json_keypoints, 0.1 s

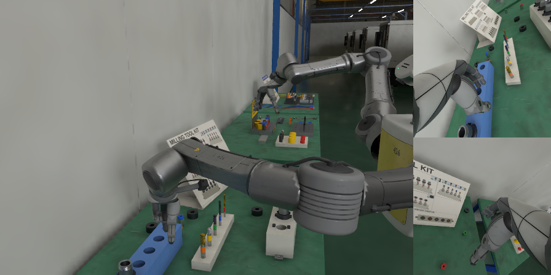R 432 -624 330, 0 0 -100, 66 -75 0, 104, tips 9 -10 133, 25 112 135, 7 113 135, -11 113 131. L 727 175 160, -1 0 -100, -30 95 0, 45, tips 14 -20 134, 25 -81 135, 7 -82 136, -11 -44 71. Base. Camera 553 1002 627, 9 -96 -25, -100 -9 -2
{"right": {"points": [432.4, -624.7, 449.7, 391.0, -578.0, 330.0, 472.8, -670.8, 329.4], "thumb": [8.8, -10.0, 133.1], "index": [24.9, 112.2, 134.9], "middle": [6.5, 112.7, 135.3], "ring": [-11.4, 113.1, 131.3]}, "left": {"points": [728.6, 175.0, 279.7, 717.4, 205.9, 159.8, 736.9, 143.8, 159.6], "thumb": [13.6, -20.3, 134.0], "index": [25.5, -81.2, 135.1], "middle": [6.7, -82.0, 135.6], "ring": [-10.6, -43.6, 70.9]}, "base": [0.0, 0.0, 0.000]}

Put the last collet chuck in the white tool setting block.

{"right": {"points": [432.6, -624.8, 449.5, 391.1, -578.2, 329.8, 472.9, -671.0, 329.2]}, "left": {"points": [771.7, 210.0, 276.7, 756.4, 239.2, 156.8, 785.9, 181.1, 156.6], "thumb": [13.8, -20.2, 134.0], "index": [25.5, -81.3, 135.1], "middle": [6.6, -81.4, 135.6], "ring": [-10.6, -43.7, 71.0]}}
